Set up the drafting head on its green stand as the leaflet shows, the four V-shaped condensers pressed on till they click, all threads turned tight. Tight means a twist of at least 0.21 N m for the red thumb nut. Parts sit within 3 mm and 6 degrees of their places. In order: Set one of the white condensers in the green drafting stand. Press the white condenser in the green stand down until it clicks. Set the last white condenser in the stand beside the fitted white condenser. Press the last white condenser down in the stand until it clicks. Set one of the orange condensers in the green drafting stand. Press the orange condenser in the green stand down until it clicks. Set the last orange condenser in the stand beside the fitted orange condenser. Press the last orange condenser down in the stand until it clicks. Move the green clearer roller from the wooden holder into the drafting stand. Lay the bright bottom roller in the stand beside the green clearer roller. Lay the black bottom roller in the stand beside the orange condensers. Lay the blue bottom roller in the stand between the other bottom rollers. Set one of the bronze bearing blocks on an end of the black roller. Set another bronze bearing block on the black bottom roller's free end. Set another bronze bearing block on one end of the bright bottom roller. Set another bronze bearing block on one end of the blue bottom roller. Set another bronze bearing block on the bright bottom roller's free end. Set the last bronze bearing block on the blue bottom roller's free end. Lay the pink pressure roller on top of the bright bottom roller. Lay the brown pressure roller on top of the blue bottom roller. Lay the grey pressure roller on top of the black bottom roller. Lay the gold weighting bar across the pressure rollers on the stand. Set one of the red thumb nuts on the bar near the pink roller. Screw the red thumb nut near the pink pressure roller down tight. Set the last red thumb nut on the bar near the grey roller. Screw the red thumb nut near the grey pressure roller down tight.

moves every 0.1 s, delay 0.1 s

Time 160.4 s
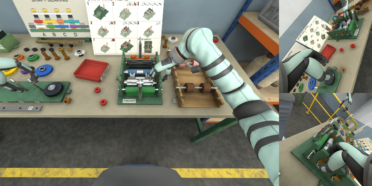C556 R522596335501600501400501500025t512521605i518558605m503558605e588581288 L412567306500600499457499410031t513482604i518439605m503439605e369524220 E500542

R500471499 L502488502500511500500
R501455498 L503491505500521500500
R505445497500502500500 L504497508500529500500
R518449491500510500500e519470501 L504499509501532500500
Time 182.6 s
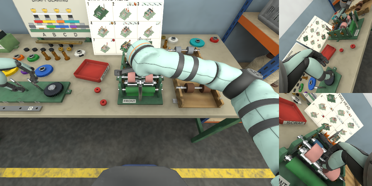C556 R500592336502600500502499600007t512529605i517548605m504548605e572562300 L413567306501600500457500410027t513480604i518441605m503441606e369524219 E500542

Rt501500500i500499500m500499500
Rt500499500i500501500m500501500
R501498498t500499500i500502500m500502500
Rt500499500i500502500m500503500
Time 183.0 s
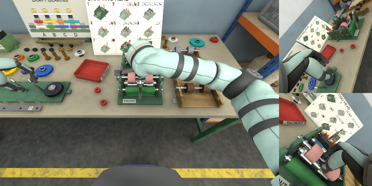C556 R500592336502600501502499600010t512527605i517549606m504549606e572562301 L413567306501600500457500410027t513480604i518441605m503441606e369524219 E500542

Rt500498500i500503500m500503500
Rt500494500i500507500m500506500
Rt500495500
Rt501497500
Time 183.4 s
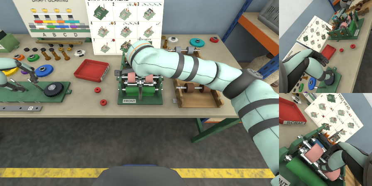C556 R500592336502600501502499600020t512523605i517555606m503555606e572562301 L413567306501600500457500410027t513480604i518441605m503441606e369524219 E500542

Ri501501500
hold
hold
R500491499
R500478499
